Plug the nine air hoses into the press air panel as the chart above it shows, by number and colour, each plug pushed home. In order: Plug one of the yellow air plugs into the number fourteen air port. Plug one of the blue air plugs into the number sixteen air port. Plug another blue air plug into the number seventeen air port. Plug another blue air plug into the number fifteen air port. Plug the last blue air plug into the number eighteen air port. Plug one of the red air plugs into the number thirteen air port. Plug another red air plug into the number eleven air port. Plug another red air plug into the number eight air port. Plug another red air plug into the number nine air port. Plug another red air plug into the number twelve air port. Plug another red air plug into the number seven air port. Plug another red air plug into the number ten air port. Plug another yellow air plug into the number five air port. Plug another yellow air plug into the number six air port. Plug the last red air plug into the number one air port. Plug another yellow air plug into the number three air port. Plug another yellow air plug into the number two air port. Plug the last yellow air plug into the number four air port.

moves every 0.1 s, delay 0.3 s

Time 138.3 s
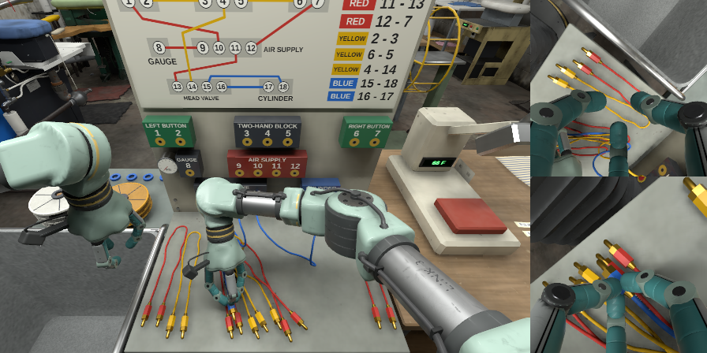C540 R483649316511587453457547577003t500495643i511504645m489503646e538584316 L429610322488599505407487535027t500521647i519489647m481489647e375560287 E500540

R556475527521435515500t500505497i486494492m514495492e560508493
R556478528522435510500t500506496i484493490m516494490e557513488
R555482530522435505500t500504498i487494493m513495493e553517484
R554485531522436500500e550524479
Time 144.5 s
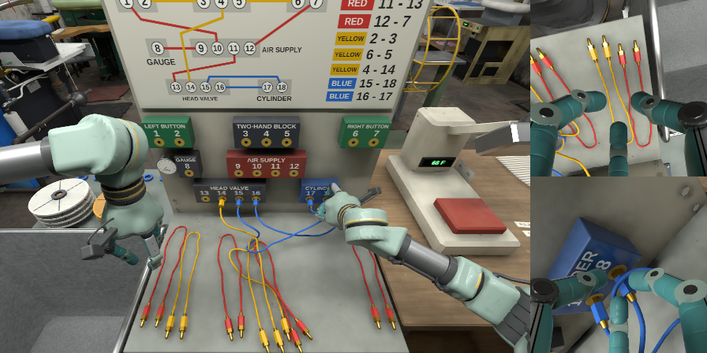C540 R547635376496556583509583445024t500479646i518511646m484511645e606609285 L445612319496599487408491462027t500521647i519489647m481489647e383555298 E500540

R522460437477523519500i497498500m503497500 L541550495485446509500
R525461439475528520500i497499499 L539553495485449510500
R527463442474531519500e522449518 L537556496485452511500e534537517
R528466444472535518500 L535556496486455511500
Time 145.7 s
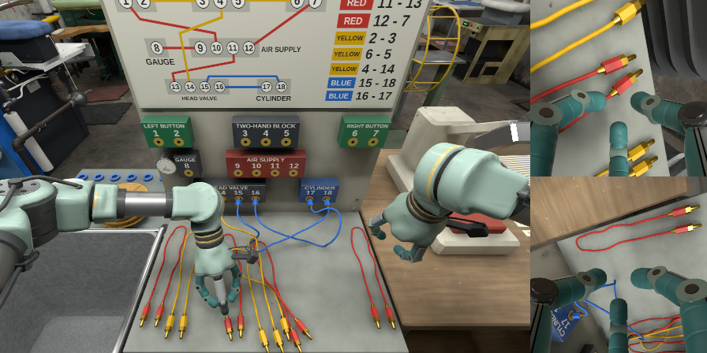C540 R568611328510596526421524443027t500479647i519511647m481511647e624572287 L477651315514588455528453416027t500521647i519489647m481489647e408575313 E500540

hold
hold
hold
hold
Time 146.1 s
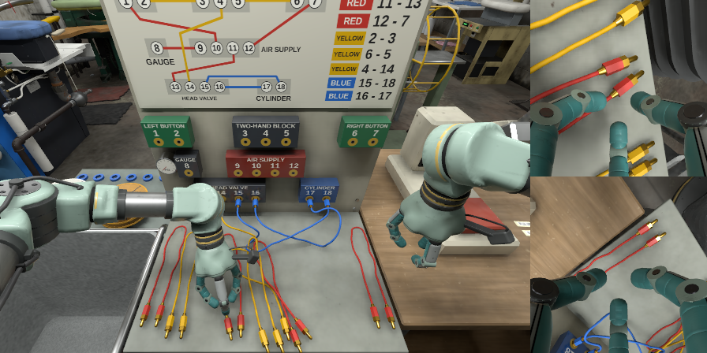C540 R573610322513599506407514465027t500479647i519511647m481511647e627564286 L477651315514588455529453417027t500521647i519489647m481489647e408575313 E500540

hold
L499499499
R498499499 L498499499
hold
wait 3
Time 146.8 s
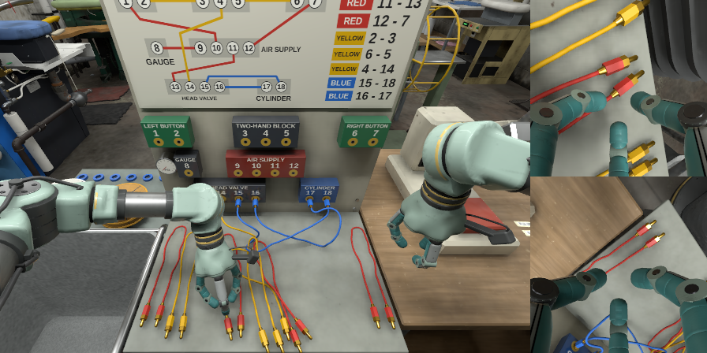C540 R573610322513599505407514466027t500479647i519511647m481511647e627563286 L477651315514588455529453416027t500521647i519489647m481489647e408575313 E500540

L503503490494501497500t500498499i497502499m503502499
L506508482489501495500t500494498i492504497m507504497
R499498499 L506514479488501495500t500497499i497502499m503502499
L505516483490501496500t500500501i501500501m499499501
L503516489t500502501
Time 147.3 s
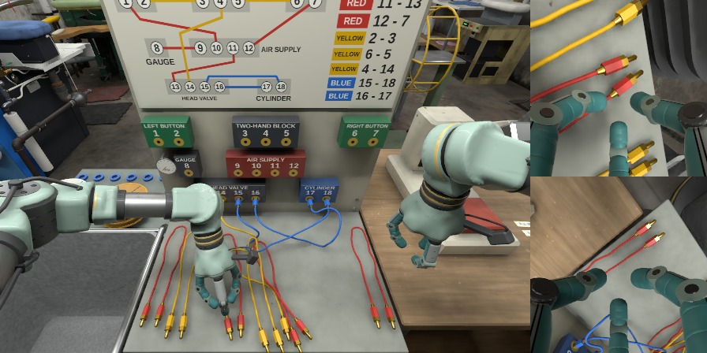C540 R573610322513599505407514466027t500479647i519511647m481511647e627563287 L477651314515587453528451417024t500520646i517490647m483490646e408575313 E500540

L501515494i502499501m498499501
L500513497
L499511499
L499507499
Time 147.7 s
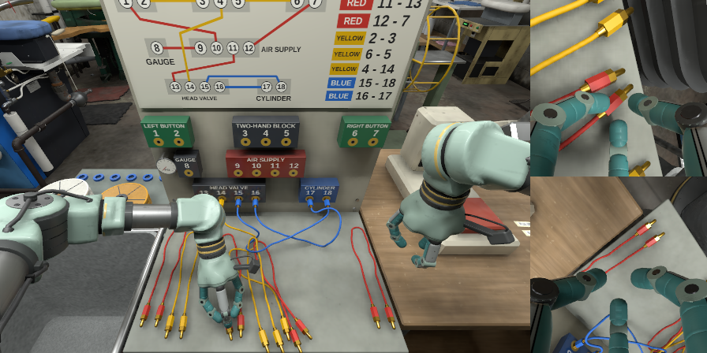C540 R573610322513599505407514466027t500479647i519511647m481511647e627563287 L479656308518581444525441423022t500519647i516491647m484490647e410581312 E500540

L499504499
hold
Li501498500
Lt500496500i496500500m503500500
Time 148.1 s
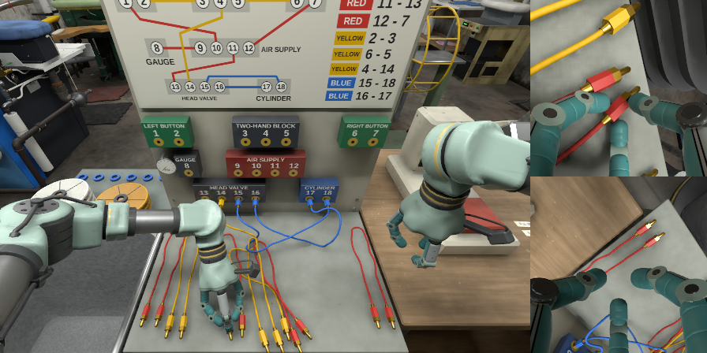C540 R573610322513599505407514466027t500479647i519511647m481511647e626563287 L479660308518581444524441423022t500519647i516492646m483491646e411584311 E500540

Lt500495500i496501500m504500500
Lt500495500m504500501
Lt500495500i501498501m499498501
Lt500495500
Lt500497499i496501499m504501499
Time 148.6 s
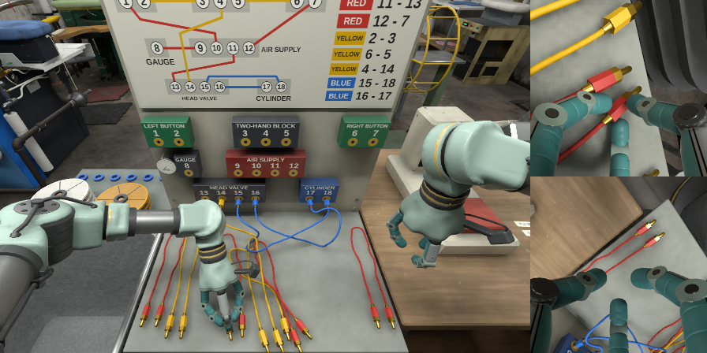C540 R573610322513599505407514466027t500479647i519511647m481511647e626563287 L479660309518581444524441423016t500516647i514493646m485493646e411584311 E500540

Lt500495497i491503497m509503497
Lt500495497
Lm508503497
L499496498
L499492498
L499485498
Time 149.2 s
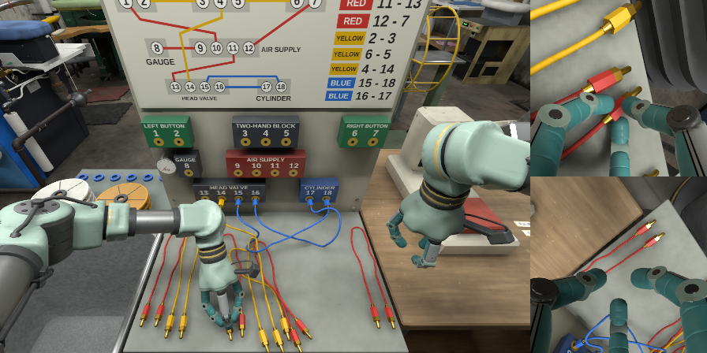C540 R573610322513599505407514466027t500479647i519511647m481511647e626563287 L479660309518581444524441423012t500512646i513494646m487494646e411584311 E500540

L499481499i494502497
L499484499i494502497m507502497
Lt500498499i492502496m508502496
Lt500497499i491503496m509503496
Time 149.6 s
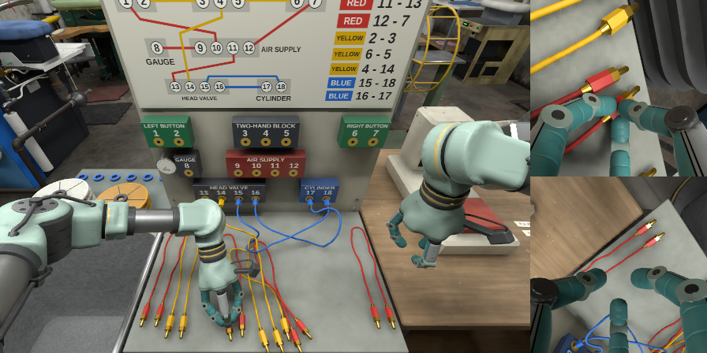C540 R573610322513599505407514466027t500479647i519511647m481511647e626563287 L479658308518581444525441423006t500508644i511495646m489495646e410583311 E500540

Lt500497498i490503495m510503495
Lt500497498i489504494m511504494
L498495502503504498500t500497498i488504494m512504494
L496489506506509495500t500496498i487505493m513505493
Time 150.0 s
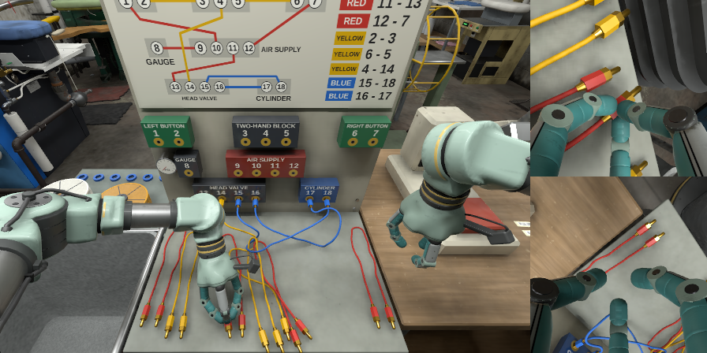C540 R573609322513599505407514466027t500479647i519511647m481511647e626563287 L479655308518581444525441423004t500506644i511496645m489496645e409580312 E500540

L493480515512519490500i486505492m514505492
L489472523519530485500t500495497i485505491m515506491
L486468531525541481500t500494497i484506491m516506491
L484467535528549480500t500493496i483507490m517507490
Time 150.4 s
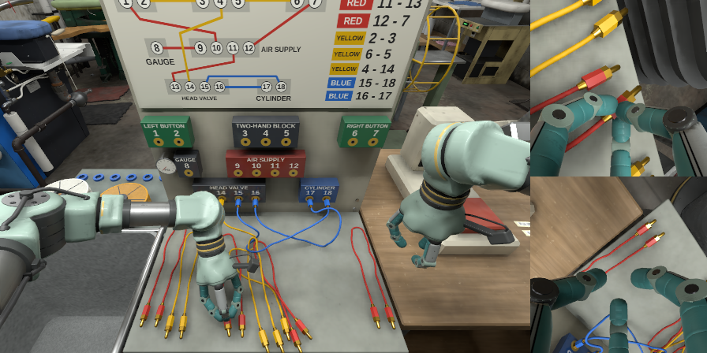C540 R573610322513599505407514466027t500479647i519511647m481511647e626563287 L478653309517582446519443420003t500506643i511497645m489497645e409580312 E500540

L483469537529553481500i482507489m518507489
L483470538530556483500t500493495i482508488m518507488
L483473536530558486500t500493496
L484475535530559490500
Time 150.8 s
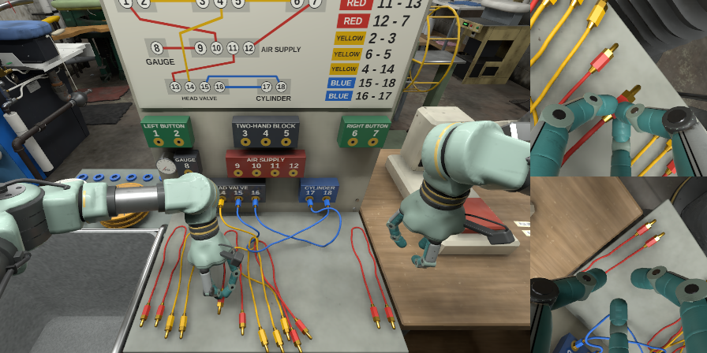C540 R573609322513599505407514466027t500479647i519511647m481511647e627563287 L474645319515591461474465410003t500505643i511497645m489497645e405575311 E500540

L484479534529560494500
L485481532529560497500e492508493
L485484531528560501500e492512492
L485486530527560504500
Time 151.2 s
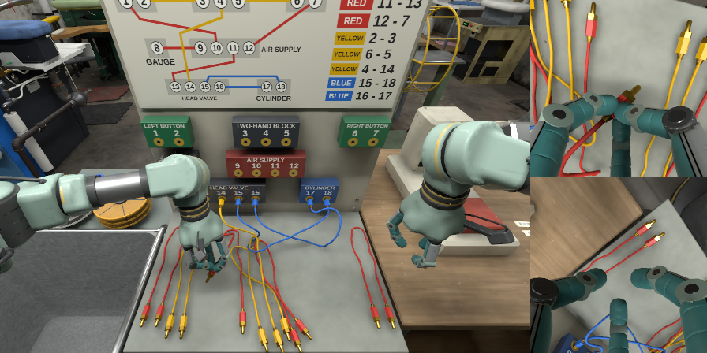C540 R573610322513599505407514466027t500479647i519511647m481511647e627563287 L469637331512598483422498437002t500504642i511497645m489497645e400573309 E500540

L486489528527561508500
L486492527526560512500
L487495526526560515500
L487497525525559519500
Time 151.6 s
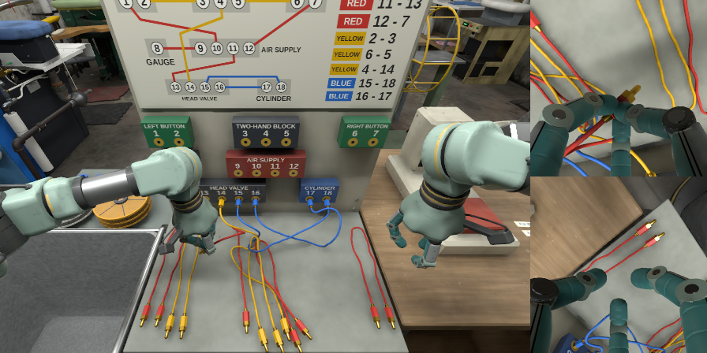C540 R573610322513599505407514466027t500479647i519511647m481511647e627563287 L465632342508599506400508497002t500504642i511497645m489497645e397576307 E500540

L488500524525558522500
L488502522524557525500
L489505521523555528500
L489508520522552530500
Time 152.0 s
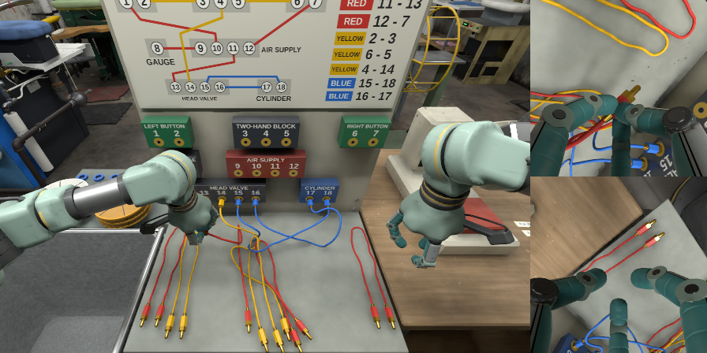C540 R573610322513599505407514466027t500479647i519511647m481511647e627563287 L461631351504596529418486556002t500504642i511497645m489497645e395580304 E500540

L491509522519544528500
L493510525516534523500
L495509526511522516500
L497507525506513509500
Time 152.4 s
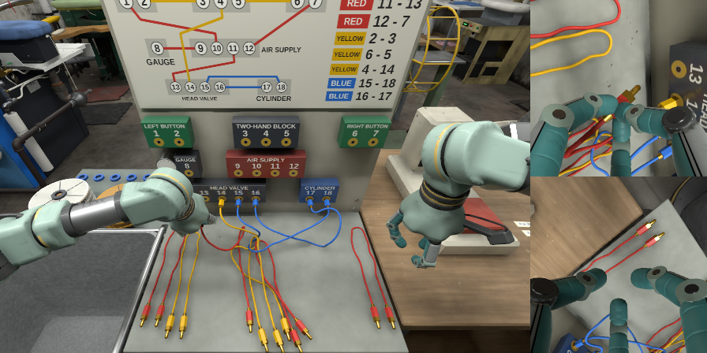C540 R573610322513599505407514466027t500479647i519511647m481511647e627563287 L457633359501586550469453582002t500504642i511497645m489497645e393585300 E500540

L499505518503506504500
hold
hold
hold
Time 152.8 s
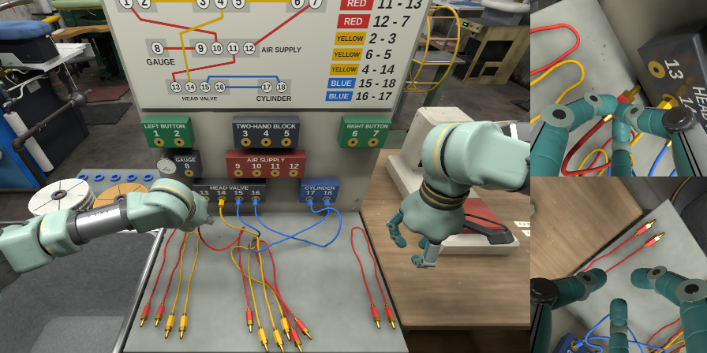C540 R573610322513599505407514466027t500479647i519511647m481511647e627563287 L456636367500580560499440580002t500504642i511497645m489497645e393588299 E500540

hold
L500498504502499500500
L500499510
L500499514502499500500
L500499515
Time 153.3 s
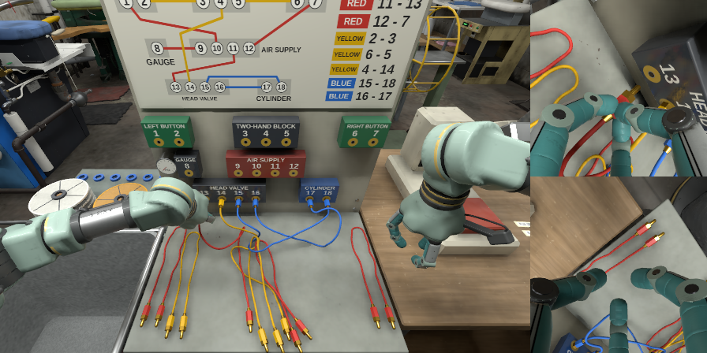C540 R573610322513599505407514466027t500479647i519511647m481511647e627563287 L456636369500580560500440580002t500504642i511497645m489497645e394588300 E500540

L499498515501499500500
L499497515
L499497514
L499497512
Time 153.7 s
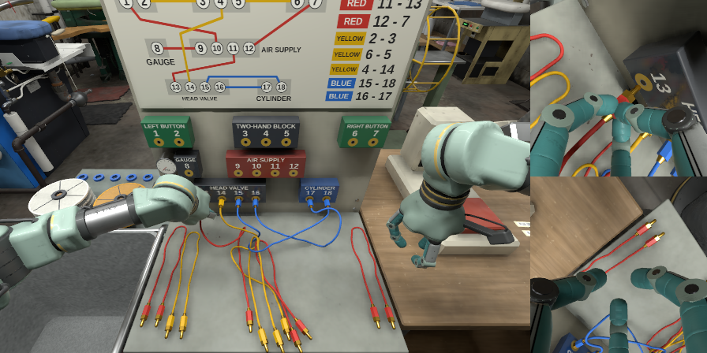C540 R573610322513599505407514466027t500479647i519511647m481511647e627563287 L456636373500579562500438579002t500504642i511497645m489497645e395588301 E500540

hold
L499498506
hold
hold
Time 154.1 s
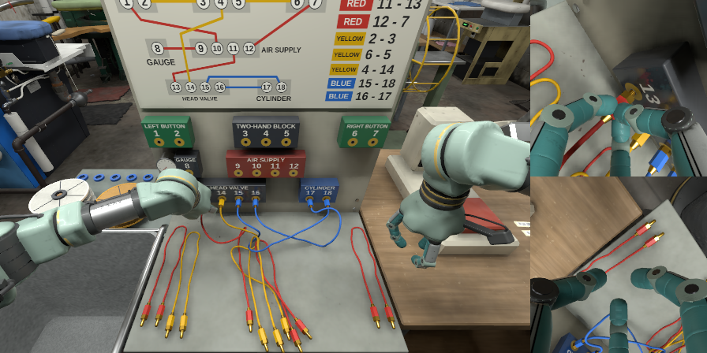C540 R573610322513599505407514466027t500479647i519511647m481511647e627563287 L456636378499579562499438579002t500503642i511496645m489496645e397588303 E500540

hold
L498498502507500500500t500493495i478511485m522511485
L498498501514500500500t500485489i469516474m530516474
L497498501521500500500i468516473m532517473
L497498501525500500500i468517472
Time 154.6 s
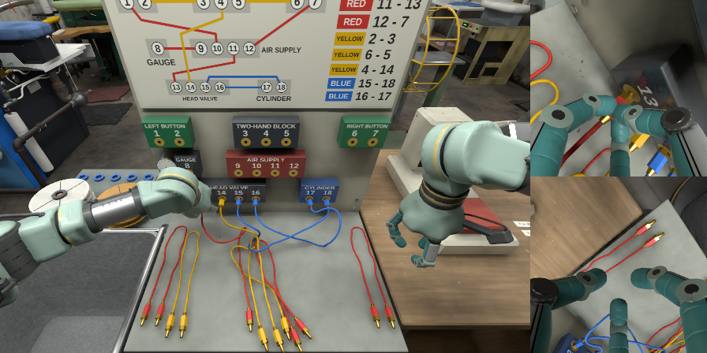C540 R573610323513599505407514466027t500479647i519511647m481511647e626564287 L456636378500579561499439579001t500502641i511496646m489495645e398588303 E500540

L498497503526501500500m532517472
L498497506524501500500
L498495509
L498494512
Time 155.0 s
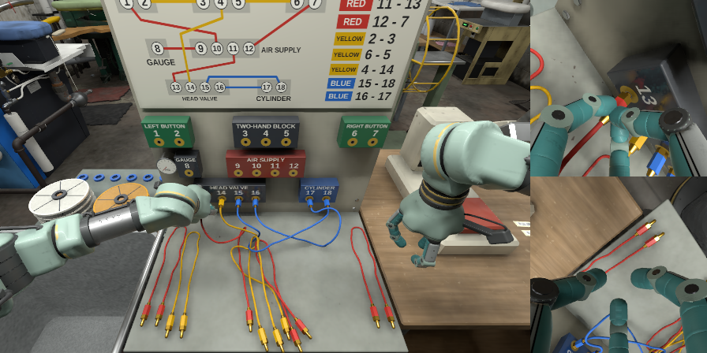C540 R573610323513599505407514466027t500479647i519511647m481511647e626564287 L456636378500569573499427569000t500499639i511495646m489495645e395593299 E500540

L498493514504499500500
L498494513500499500500
hold
L497493511500500500500
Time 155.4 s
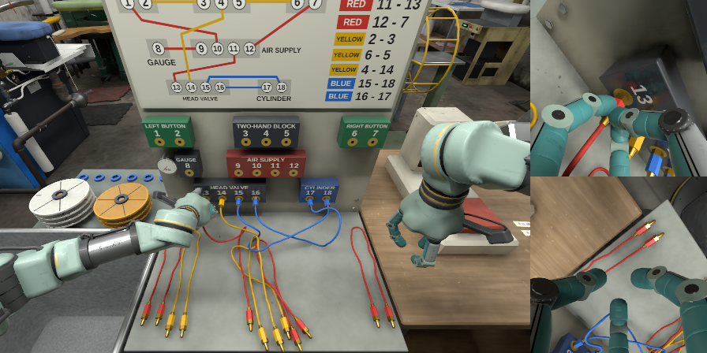C540 R573609323513599505407514466027t500479647i519511647m481511647e627564288 L456636379501555584500416555001t500499639i511495646m489495646e395598296 E500540

hold
L497494510
L497494510502499500500
hold
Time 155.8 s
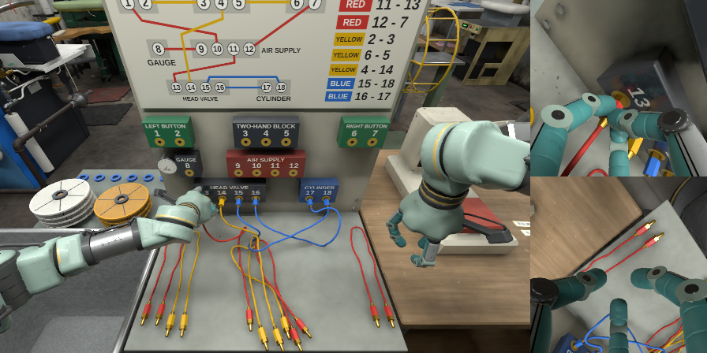C540 R573610323513599505407514466027t500479647i519511647m481511647e626564288 L456636381501556583500417556003t500497638i511495646m489494646e395597297 E500540

hold
hold
R485498500498509500500 L498496502t500492495i468518472m532518472
R468498499497519501500 L499498496t500500499i476513481m524514481
